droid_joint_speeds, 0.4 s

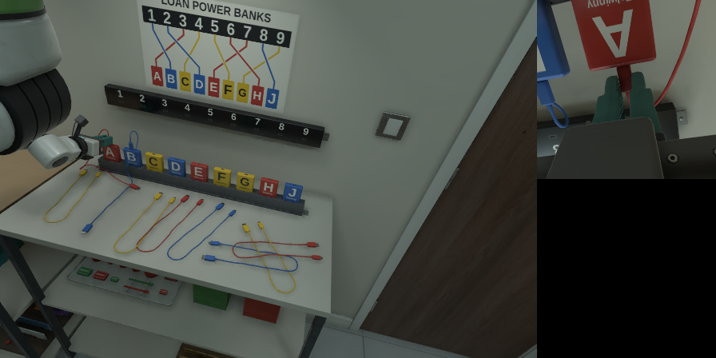R joints -97 64 108 90 -26 -1 144, 838 309 995, 96 0 -29, 1 100 1, 12. Torso joints 579. Base. Camera 53 -379 1549, 81 10 -58, 21 -97 13

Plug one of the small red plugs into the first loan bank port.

[-0.01, -0.01, 0.00, 0.00, 0.01, 0.02, 0.00, 0.73, 0.001, 0.000, 0.000, 0.000]
